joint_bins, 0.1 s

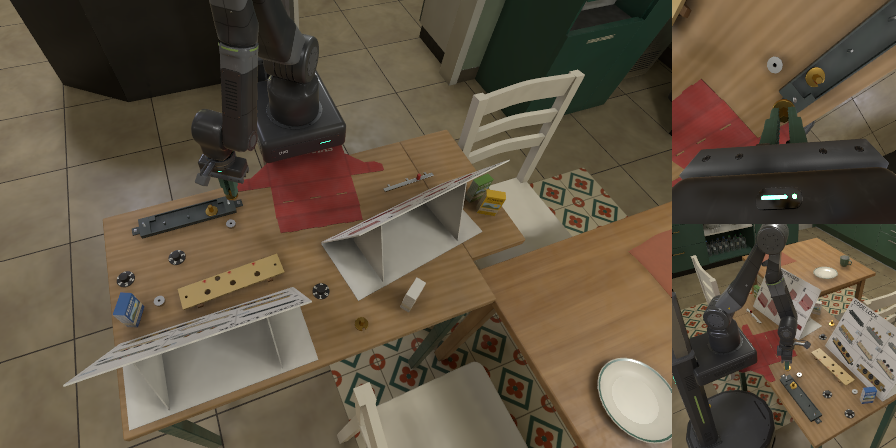R joints 39 41 121 1 18 -5, 259 -246 885, 0 0 -100, -57 -82 0, 11. Torso joints 528. Base. Camera 967 -253 1770, -49 23 -84, 36 93 4

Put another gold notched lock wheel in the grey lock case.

138 132 117 128 135 133 0 128 128 128 128
